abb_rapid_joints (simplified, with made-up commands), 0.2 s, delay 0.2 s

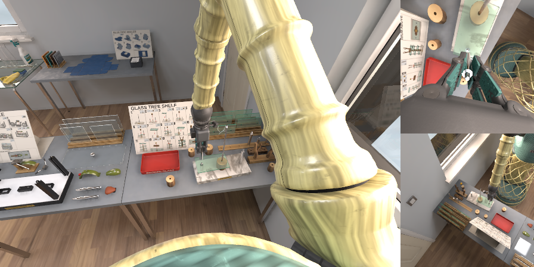R joints 130 2 -3 113 2 -16 -86, 664 -261 212, 1 0 -100, -99 17 -1, 14. Torso joints 811. Base. Head -23 45. Camera 125 -32 894, 65 -27 -70, -38 -92 0
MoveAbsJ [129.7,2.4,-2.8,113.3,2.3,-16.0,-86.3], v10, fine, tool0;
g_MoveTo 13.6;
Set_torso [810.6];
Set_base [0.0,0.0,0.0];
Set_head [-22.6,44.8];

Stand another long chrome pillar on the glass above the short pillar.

MoveAbsJ [125.9,2.9,-2.6,112.1,1.8,-13.4,-86.0], v100, fine, tool0;
g_MoveTo 0.0;
Set_head [-22.5,44.8];
